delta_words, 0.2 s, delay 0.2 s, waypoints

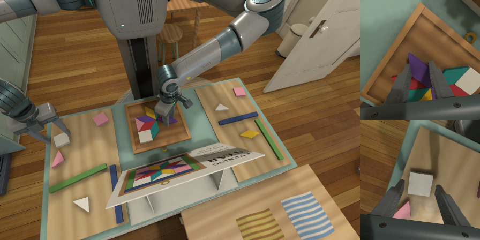R -461 653 291, 0 100 0, 85 0 53, 66. L -14 662 386, 0 100 0, -46 0 -89, 36. Base. Camera 701, 5 86 51, 100 -5 0

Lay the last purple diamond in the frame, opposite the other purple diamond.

R down 20 tipaway 0 L left 2 down 16 away 2 tipaway 0 close 10 B500500500
